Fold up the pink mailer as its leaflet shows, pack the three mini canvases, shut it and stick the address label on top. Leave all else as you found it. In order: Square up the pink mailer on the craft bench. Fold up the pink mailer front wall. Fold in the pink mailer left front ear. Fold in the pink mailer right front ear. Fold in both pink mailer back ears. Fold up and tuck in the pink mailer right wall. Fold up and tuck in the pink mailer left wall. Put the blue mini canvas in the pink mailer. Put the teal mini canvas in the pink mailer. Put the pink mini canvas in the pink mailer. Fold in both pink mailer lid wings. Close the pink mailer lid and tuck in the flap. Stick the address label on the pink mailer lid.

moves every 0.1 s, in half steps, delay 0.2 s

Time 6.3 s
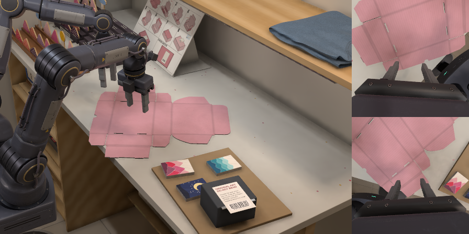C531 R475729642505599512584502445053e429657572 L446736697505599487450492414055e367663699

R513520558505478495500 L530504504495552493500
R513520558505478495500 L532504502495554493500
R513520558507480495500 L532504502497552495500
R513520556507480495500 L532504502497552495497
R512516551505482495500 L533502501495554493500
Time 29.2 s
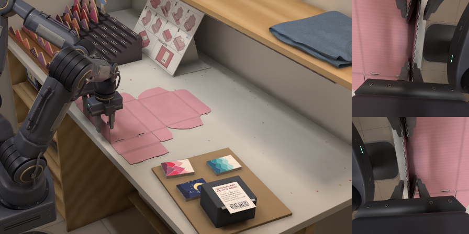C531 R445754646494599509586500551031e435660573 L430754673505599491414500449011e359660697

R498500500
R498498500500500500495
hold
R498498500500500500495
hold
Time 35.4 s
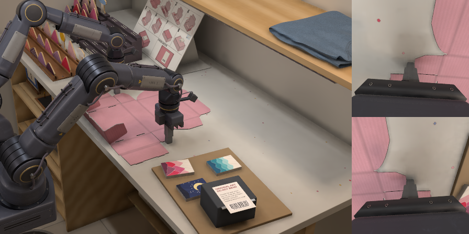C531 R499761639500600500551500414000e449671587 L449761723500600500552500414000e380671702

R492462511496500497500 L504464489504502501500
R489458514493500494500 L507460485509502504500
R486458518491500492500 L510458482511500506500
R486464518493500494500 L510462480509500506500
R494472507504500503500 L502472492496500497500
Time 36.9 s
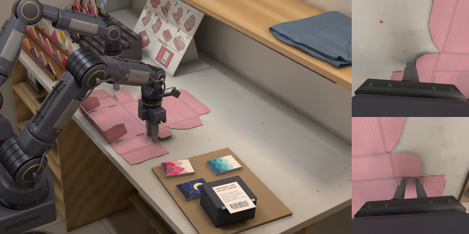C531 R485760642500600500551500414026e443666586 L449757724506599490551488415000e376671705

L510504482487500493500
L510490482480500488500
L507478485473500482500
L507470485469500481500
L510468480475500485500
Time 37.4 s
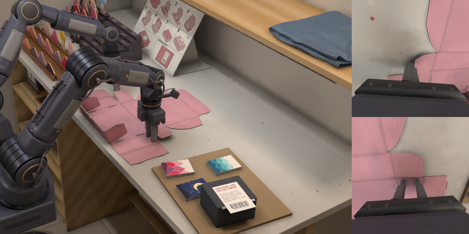C531 R485760643500600500551500414026e443666586 L450759722514596477549473417000e374673709

L513468474
L519468465
L523470460507500504500
L526474454513500509500
L531482447513500509500
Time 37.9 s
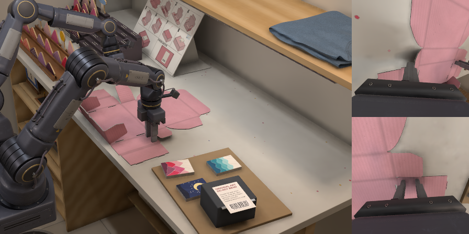C531 R485760643500600500551500414026e443666586 L454750715521591465547459422000e371672710

L534494444
L532510441504500501500
L529530447
L526546452504502503500
L522552462505500503500e536520495
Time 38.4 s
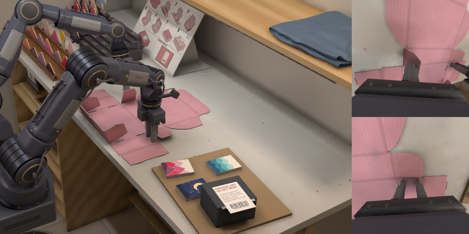C531 R485760643500600500551500414026e443666586 L462751701518594471548466419000e379672704

L513540476
L504522491502500500500
hold
hold
R503496496502500502481
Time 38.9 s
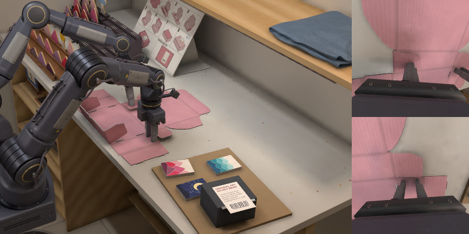C531 R485760643500600500551500414026e443666586 L465758696516595474549470418000e383674703

R509486487504500503474
R522484472507500504500
R532490462509500504500
R542498464511500506500
R546502475511500506500
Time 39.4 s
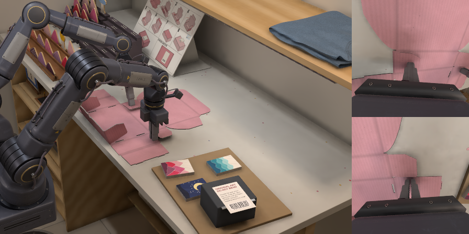C531 R488758639498600503551504414000e443666584 L465758696516595474549470418000e383674703

R548506495511500506500
R548508514513500507500
R526508524513500507500
R501502523514500509500
R488488518520500512500
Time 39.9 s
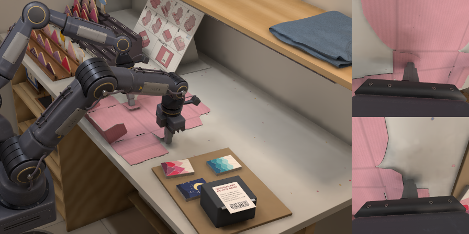C531 R500760637492599514551516415000e450671580 L465758696516595474549470418000e383674703

R489478512527500516500
R489470512529500516500
R488468518525500515500
R483468525
R479470532502500500500
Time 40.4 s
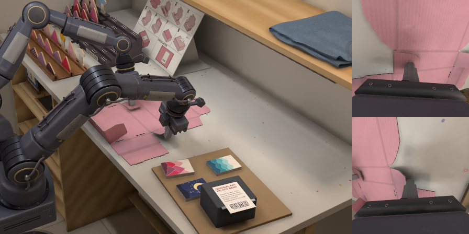C531 R498755642479591535547541422000e453674574 L465758696516595474549470418000e383674703

R474472540493500494500
R473476543487500491500
R467482550487500493500
R466492556493500496500
R464512556
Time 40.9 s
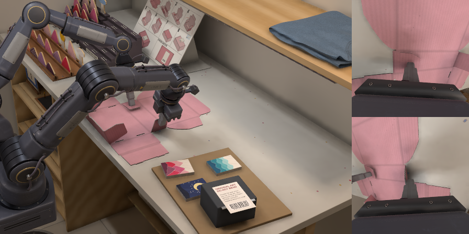C531 R492748652482593531548536420000e450671580 L465758696516595474549470418000e383674703

R466530554e508512530
R470546547496500497500e512516533
R476552538495500495500
R485538522495500497500
R494518507
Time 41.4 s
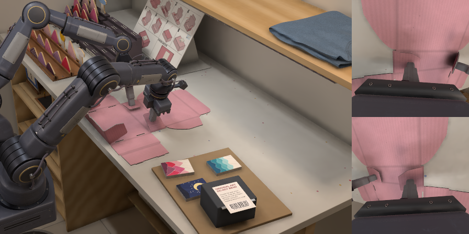C531 R484756665484595528549532419000e451673589 L465758696516595474549470418000e383674703

hold
R498504500
hold
R500500498 L498504500
R504478493498500498500 L495482505502500502500
R509454484493500494500 L489454514507500504500
R514436472486500491500 L482432527517500508500
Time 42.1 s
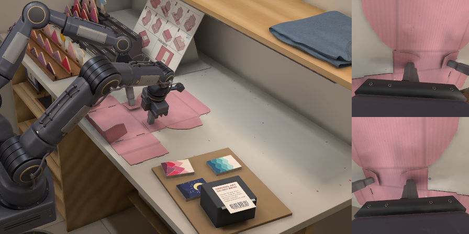C531 R483758666484595526549531418000e451673590 L465758696516595474549470418000e383674702

R517434467478500487510 L475428534523500515513
R519444467469500490500 L468438526525500519500
R520456473466498497540 L460448514522500521540
R520472484463498513500 L449456498516502520540
R518486491464498525500 L446464487509502518540
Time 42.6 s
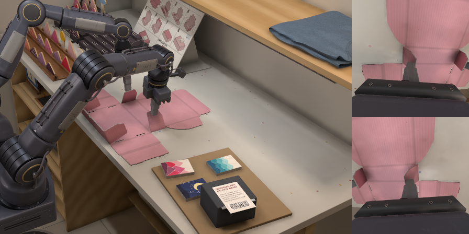C531 R487745660491599511551514415000e446670592 L461744702506599488551487415000e381669697

R509496496475498521500 L462478486503500513535
L485492495
hold
hold
hold
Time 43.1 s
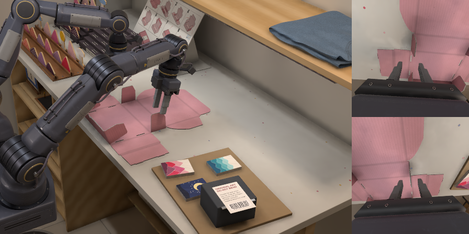C531 R491741657479597488551500414040e451680605 L451737701494600496551500414044e378665693

R496520497500500500496
R491542496
R487556493500500500494
R487554491500500498494
R491536494
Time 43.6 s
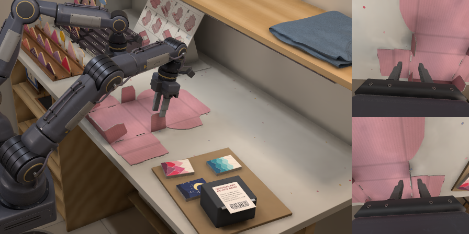C531 R490747657479597488551500414034e452680604 L451737701493600496551500414044e378665693

R495514497500500500494
hold
R498498500500500500494
hold
R498498500500500500494
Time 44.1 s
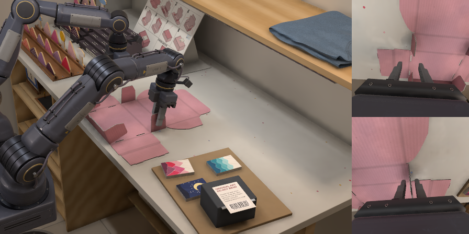C531 R489753656479597487551500414019e452680604 L451737701493600496551500414044e378665693

hold
R498498498500500500496
hold
R498498500500500500497
R498500500
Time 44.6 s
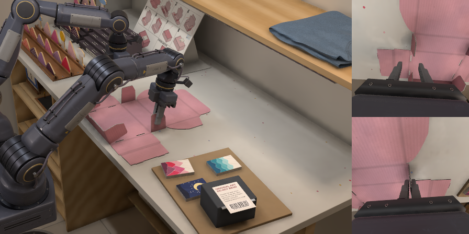C531 R489753656479597487551500414006e452680604 L451737701493600496551500414044e378665693

R498500500503500496500 L498500498
R493496496512500480500 L498504498
R489494492524500462500 L499512496500500500494
R484494489530500451500 L496524497
R484494489531500449500 L496534497
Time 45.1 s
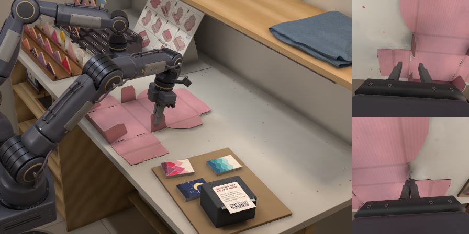C531 R488752656488599493551500414003e447672597 L451738701493600496551500414044e378665693

R482498490529500449500 L496540499
R484500489529500449500 L496542497
R482502488531498449500 L496540497500500500494
R482504488528498455500 L496536497
R485504493518498473500 L496522499500500500494
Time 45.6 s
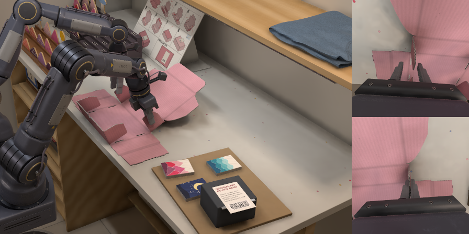C531 R484751653533592519551500414003e429657581 L451747700493600496551500414033e380667694

hold
R498504500 L498500500500500500494
hold
L498498498500500500494
hold
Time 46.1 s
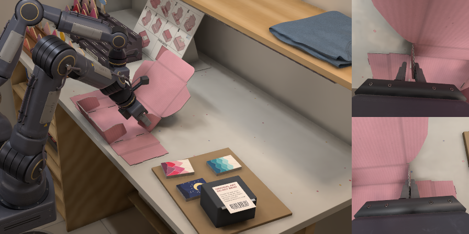C531 R482751652548583529552501414003e423655580 L450752700493600496551500414020e381667695

L498498500500500500495
hold
L498498500500500500497
hold
L500498500500500500497
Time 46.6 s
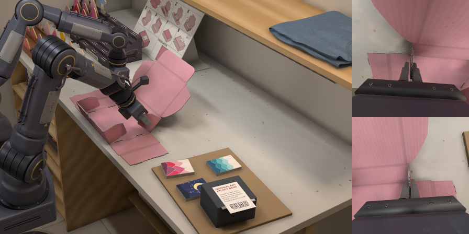C531 R482751652548583529552501414003e423655580 L450752700493600496551500414008e381667694

hold
hold
L498498500500500498504
hold
hold
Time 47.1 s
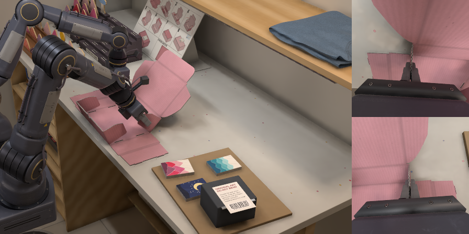C531 R482751652548583529552501414003e423655580 L450752700493600496551500414002e381667694

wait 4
R498498500500500500500
hold
hold
hold
R500500500500500500522
hold
hold
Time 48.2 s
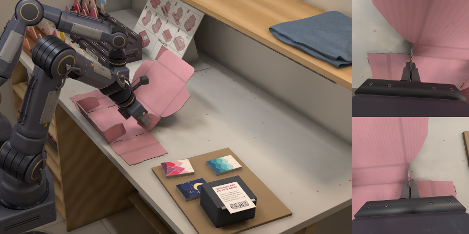C531 R482751652548583530552501414003e423655580 L450751700493600496551500414002e381667695

hold
hold
hold
hold
R489480492
R475458483498500500500
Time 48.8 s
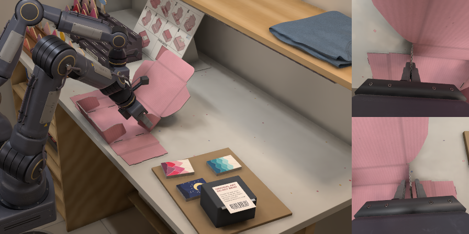C531 R482751652548583530552501414025e423655580 L450751700493600496551500414002e381667695

R464448478495500503500
R460454476491500513494
R460470476487500524500 L496504497509500486500
R460486477481500535500 L491508494519500467500
R458494477476500540500 L486510491528500455500
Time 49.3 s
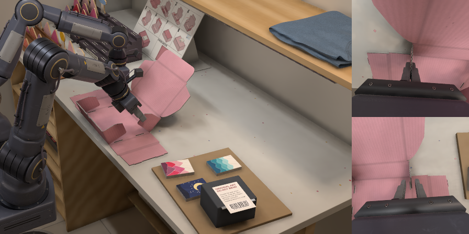C531 R476742648545585527552500414025e419653571 L450751700493600496551500414002e381667695

R458498477473500541494 L485512493530500453500
R458496477475500542500 L487514493530500453500
R460496477476500540496 L489514494528500455500
R471496484482500529500 L491510492519502467500
R486498491491500514497 L495506493509502486500
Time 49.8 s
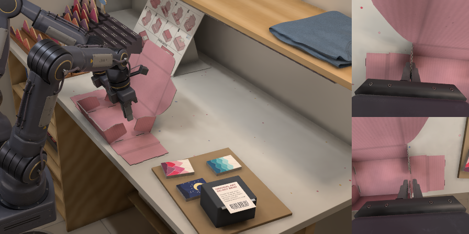C531 R464740641510599506552500414007e424655574 L447754698532593520552500415002e362656686

R496510497
R500526500
R507532504
R515526507
R518522510
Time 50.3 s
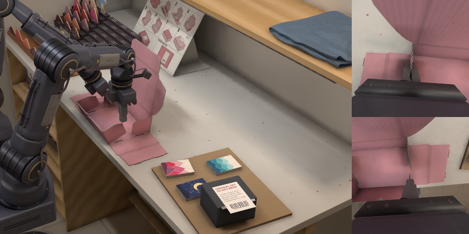C531 R462743640500600500552500414000e426656577 L447755697542587525551500414002e361655684

R516522509
R511514506 L498504502506500493500
L498508502512500482500
L498508502513500478500
L498508500512498480500
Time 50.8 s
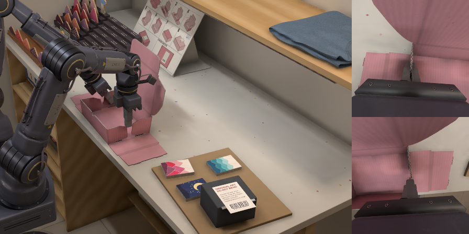C531 R466748643500600500552500414000e429657581 L446756697545585527551500414002e361654681

R500498498 L498508498512500482500
R501480496
R507464487
R526470460
R548484432
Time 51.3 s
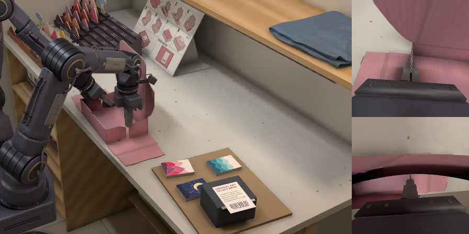C531 R466745642500600500552500414000e428657579 L446757697557575533551500414002e363653672

R558496416
R556502415
R554510415
R550520423
R543540431
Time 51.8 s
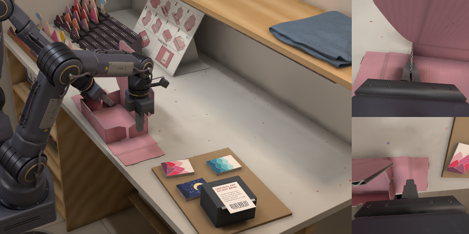C531 R477743626500600500552500414000e428657571 L446757697557575533551500414002e363653672

R529558447
R517562469
R507552487
R500528498
R498508500500500498500
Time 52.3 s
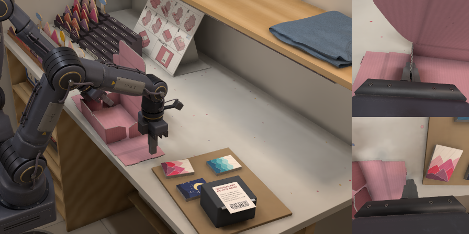C531 R487754610499600500552501414000e432659569 L446757697557575533551500414002e363653672

hold
hold
hold
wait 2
R498498502
hold
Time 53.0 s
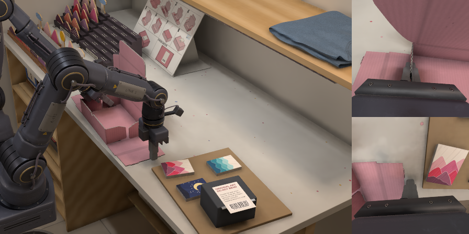C531 R488757610500600500552500414000e433659570 L446757697557575533551500414002e363653672

hold
R496502501
R481514494500506500500
R467524489500510500500
R472518496500508500500
R483508505
R490502510
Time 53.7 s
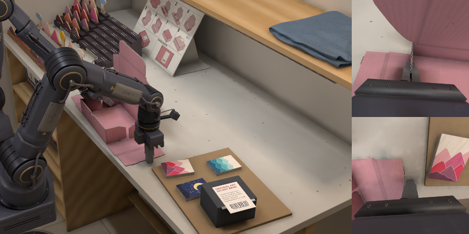C531 R483761609501600500547500412000e432658569 L446757697557575533551500414002e363653672

R489500512504500503500
R492492511520500512500
R494482509538500522500
R496476507548500526500
R496476507550500526500
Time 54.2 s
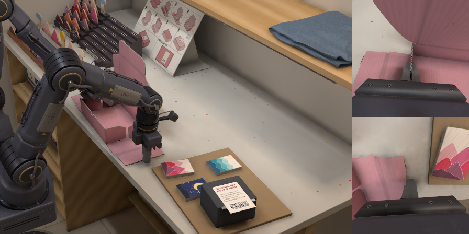C531 R482760610495599509547510412000e432659568 L446757697556575534551500414002e363653672

R494476509550500526500
R493474513550500525540 L500502498
R490470518539500520540
R485466525528500514540
R481464535516500509540
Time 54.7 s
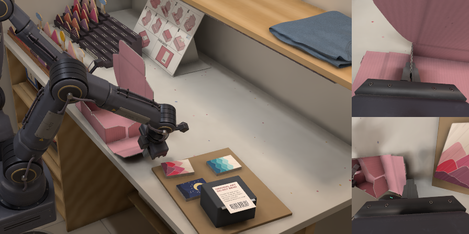C531 R481753612472581551538558428000e436662559 L446757697556575535552500415002e363653672

R476464540509500504540
R475464542504500501532
R475468542501500496500
R475474542502500492500
R475480544500500490500
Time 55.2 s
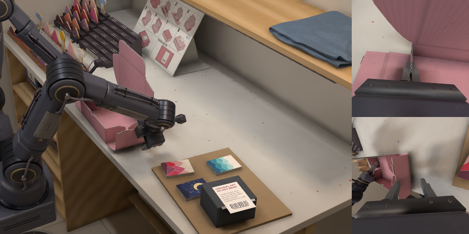C531 R477745621469575558536566434058e434661558 L446757697556575535552500415002e363653672

R472488549498500487500
R471496551499500484500
R469504553498502481500
R469510553496502481500
R466514556499502484500
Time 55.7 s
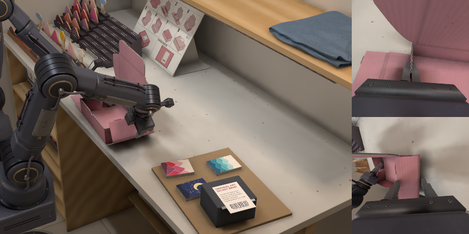C531 R470742633478578558543561434059e428658558 L446757697557575534551500414002e363653672

R470520555501502484497
R484526550495504474500
R497530546485506462497
R502534541482510458500
R500536539484512460500 L509502484496510499504
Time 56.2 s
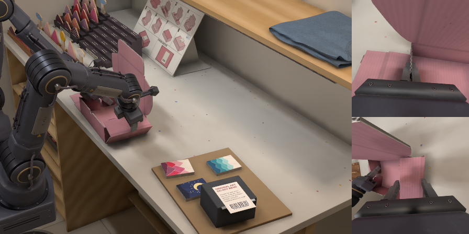C531 R466744643503587550553541426058e422655560 L445757699555575538555502416003e364653672

R498538532484514460500
R499546524483518462500
R506560511488520461500
R506502501502498509500 L504502503500500502500
hold
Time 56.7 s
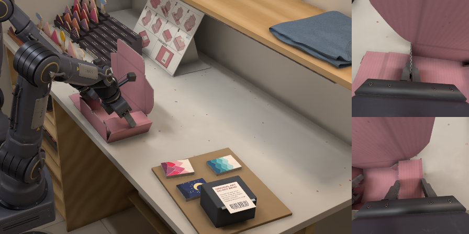C531 R466746645543585531552505415058e415652568 L445757699555575538555502416004e364653672

hold
L499504506502498500500
R498502500500500500500
hold
hold
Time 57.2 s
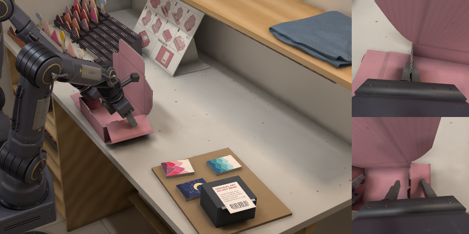C531 R467744646532588536555514418056e417653565 L445757699555575537555501416002e363653672

hold
hold
R496494499500500500460
R493468494500500502460
R492440488503500507479
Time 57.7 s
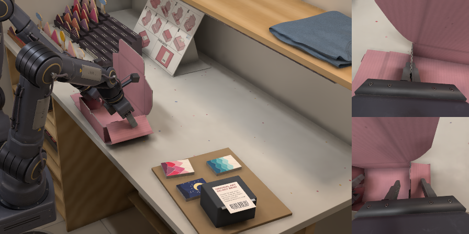C531 R467744646532588536555514417056e416653565 L445757699555575537555501416002e363653672

R496438479508498522500
R500456471513494535521
R507476467517492544500
R512490462519492547540
R514504460519494547536
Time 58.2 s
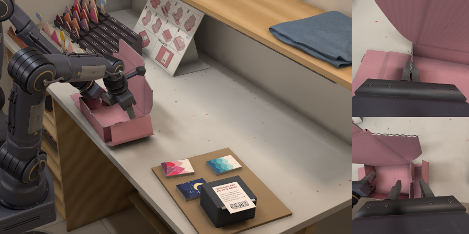C531 R466732640511589544552533421064e414654557 L445757699555575537555501416002e363653672

R514510462517494546532
R513512464517492544500
R513510468516492540500
R506508479511496525500
R502502492
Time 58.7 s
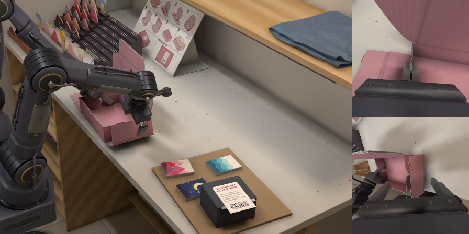C531 R471734630473578557537563432110e424656562 L445757699555575537555501416002e363653672

hold
hold
R498500502
hold
hold
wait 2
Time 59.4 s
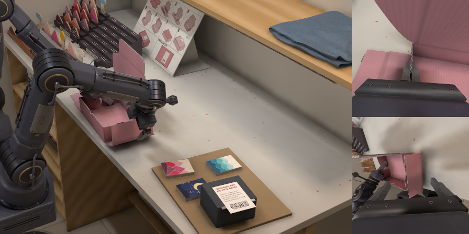C531 R471735629470576558535566433110e426657562 L445757699555575537555501417002e363653672

R496500499
hold
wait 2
R494516511500500502495
R490534520500500502490
R487544526
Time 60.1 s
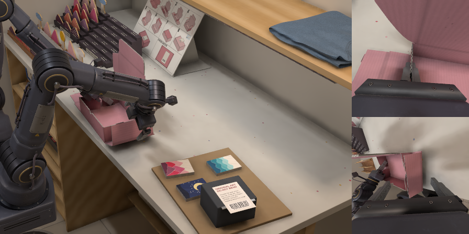C531 R471735629470576558535565433110e425657562 L445757699555575537555501417002e363653672

R487542526
R483544533
R478544538
R478526538
R481502531
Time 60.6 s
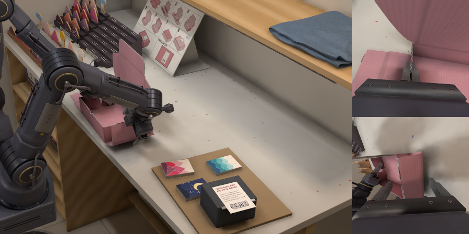C531 R467748638469575558534566433100e431659568 L445757699555575537555501417002e363653672

R485482523502500500500
R491470516507500504500
R493464513511500506500
R491464513513500507496
R491468514513500507500
